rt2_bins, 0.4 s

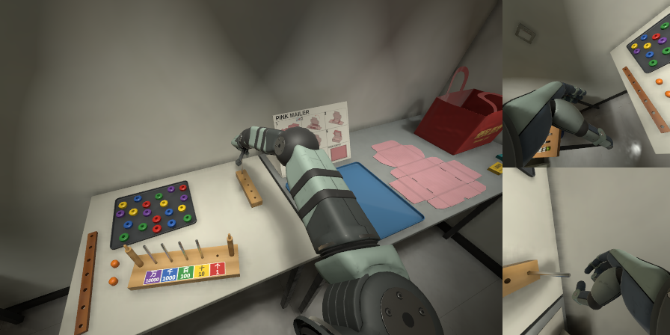R 705 -469 160, 14 -44 -89, 99 14 9, 10, tips 14 24 90, 14 55 92, 5 37 62, -9 34 55. L 541 288 308, 0 1 -100, -99 -13 0, 81, tips 13 10 103, 18 -89 104, 3 -89 105, -11 -90 102. Base. Head -38 42. Camera 121 -52 710, 58 -46 -67, -62 -78 0

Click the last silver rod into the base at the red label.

0 129 129 128 128 128 128 225 128 128 128 128 128 128 128 128 128 128 128 128 128 128 128 128 128 128 0 128 128 128 128 128 128 128 128 128 128 128 128 128 128 128 128 128
